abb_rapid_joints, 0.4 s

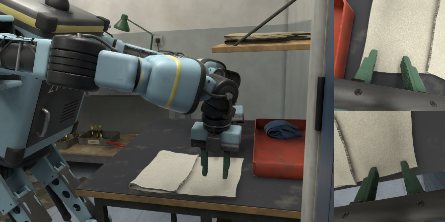R joints 112 23 -105 67 101 -72 -47, 599 -148 838, -6 11 -99, 100 -2 -6, 39. L joints 95 21 -79 69 89 -67 -49, 599 47 834, 3 -44 -90, -100 2 -4, 42. Torso joints 420. Base. Camera 708 -872 1175, -29 93 -24, 96 29 -5
T_ROB_R: MoveAbsJ [112.2,22.9,-105.3,67.0,101.3,-71.7,-47.1], vmax, fine, tool0;
T_ROB_R: g_MoveTo 39.1;
T_ROB_L: MoveAbsJ [95.2,20.9,-79.0,69.1,89.1,-66.7,-49.2], vmax, fine, tool0;
T_ROB_L: g_MoveTo 41.8;
Set_torso [420.2];
Set_base [0.0,0.0,0.0];

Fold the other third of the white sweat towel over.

T_ROB_R: MoveAbsJ [108.2,17.4,-104.0,53.7,101.7,-72.0,-54.4], vmax, fine, tool0;
T_ROB_L: MoveAbsJ [95.5,10.6,-76.7,45.6,94.9,-72.4,-62.1], vmax, fine, tool0;
Set_base [0.1,0.1,0.0];
